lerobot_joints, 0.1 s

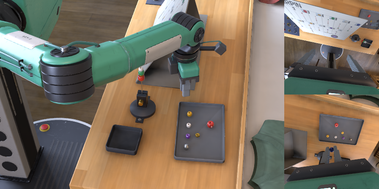R joints 112 40 -115 103 -76 75 38, 585 -198 984, 2 0 -100, 33 -94 0, 14. L joints 120 31 -81 112 -57 102 -94, 420 80 1219, 0 0 -100, 0 -100 0, 110. Torso joints 604. Camera 652 -1160 1901, -14 70 -70, 99 16 -3
{"right_j1.pos": 112.4, "right_j2.pos": 39.8, "right_j3.pos": -115.5, "right_j4.pos": 103.0, "right_j5.pos": -76.2, "right_j6.pos": 75.5, "right_j7.pos": 38.3, "right_grip.pos": 13, "left_j1.pos": 119.8, "left_j2.pos": 31.0, "left_j3.pos": -80.9, "left_j4.pos": 111.7, "left_j5.pos": -56.7, "left_j6.pos": 101.8, "left_j7.pos": -93.6, "left_grip.pos": 100, "t1.pos": 604.5}

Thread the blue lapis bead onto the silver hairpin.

{"right_j1.pos": 116.8, "right_j2.pos": 41.2, "right_j3.pos": -113.5, "right_j4.pos": 107.2, "right_j5.pos": -72.9, "right_j6.pos": 79.2, "right_j7.pos": 40.8, "right_grip.pos": 9, "left_j1.pos": 119.7, "left_j2.pos": 31.0, "left_j3.pos": -81.0, "left_j4.pos": 111.8, "left_j5.pos": -56.8, "left_j6.pos": 101.7, "left_j7.pos": -93.6, "left_grip.pos": 100, "t1.pos": 605.3}
